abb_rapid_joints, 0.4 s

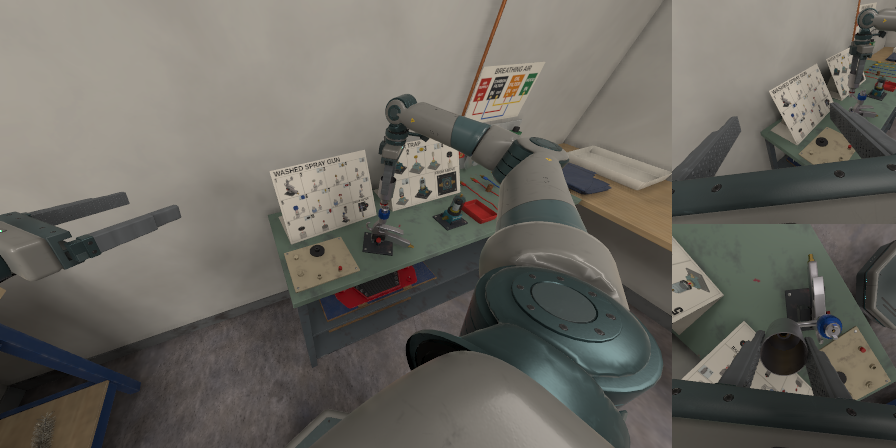R joints 79 73 -71 85 -94 97 162, 559 -609 233, 0 0 -100, -49 87 0, 55. L joints 46 25 -18 132 -115 77 12, 582 37 436, 50 -82 -28, -84 -53 6, 128. Torso joints 746. Camera 121 -51 688, 58 -44 -68, -60 -80 0
T_ROB_R: MoveAbsJ [78.5,73.4,-71.3,85.3,-93.9,97.2,161.7], vmax, fine, tool0;
T_ROB_R: g_MoveTo 54.5;
T_ROB_L: MoveAbsJ [45.9,24.7,-18.0,131.8,-115.1,77.0,11.8], vmax, fine, tool0;
T_ROB_L: g_MoveTo 128.0;
Set_torso [745.8];

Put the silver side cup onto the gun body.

T_ROB_R: MoveAbsJ [78.5,73.4,-71.3,85.2,-93.8,97.2,161.6], vmax, fine, tool0;
T_ROB_R: g_MoveTo 66.5;
